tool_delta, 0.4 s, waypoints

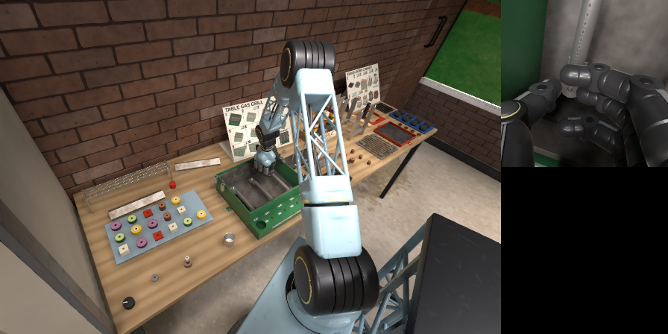R 162 893 942, 13 98 15, -64 19 -74, 17, tips 0 -40 182, 30 -15 154, 0 0 171, -30 -19 145. Base. Camera 947, 6 68 73, 100 -9 0

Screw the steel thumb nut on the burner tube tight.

R501505505499500500528t500470498i500500499m500501500r500500501 B500500500
